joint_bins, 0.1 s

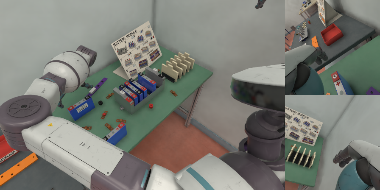R joints 45 88 34 112 94 -104 22, 476 -545 547, 0 0 -100, 100 0 0, 119, tips 21 -13 152, 30 130 154, 6 130 155. L joints 128 39 -112 80 79 -106 142, 816 362 160, 0 -1 -100, 24 -97 1, 119, tips 22 37 138, 30 -152 138, 6 -153 139. Torso joints 437. Base. Camera 101 331 850, 58 -32 -75, -50 -87 -2

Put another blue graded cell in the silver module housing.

128 128 128 128 128 128 128 255 128 128 128 128 128 128 128 128 128 126 128 128 128 127 129 129 255 128 128 128 128 128 128 128 128 128 128 128 128 128
